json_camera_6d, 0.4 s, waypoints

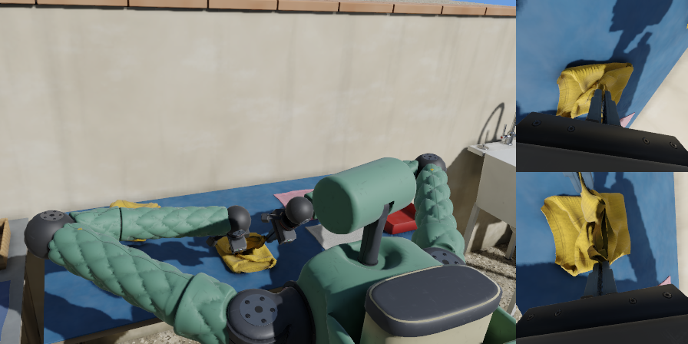R 41 233 1528, -43 54 73, -29 -84 45, 4. L -82 247 1481, -9 49 87, -29 -84 45, 4. Base. Camera 1736, 5 -91 -41
{"right": {"position": [0.041, 0.233, 1.528], "rotation": [-0.854, 0.016, -0.519, -0.290, -0.844, 0.451], "gripper": 0.004}, "left": {"position": [-0.082, 0.247, 1.481], "rotation": [-0.954, 0.210, -0.214, -0.287, -0.844, 0.453], "gripper": 0.004}, "base": [0.000, 0.000, 0.000]}

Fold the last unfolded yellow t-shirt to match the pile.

{"right": {"position": [0.046, 0.278, 1.534], "rotation": [-0.851, 0.020, -0.525, -0.272, -0.871, 0.408], "gripper": 0.006}, "left": {"position": [-0.077, 0.292, 1.486], "rotation": [-0.956, 0.207, -0.206, -0.276, -0.871, 0.407], "gripper": 0.000}, "base": [0.000, 0.000, 0.000]}
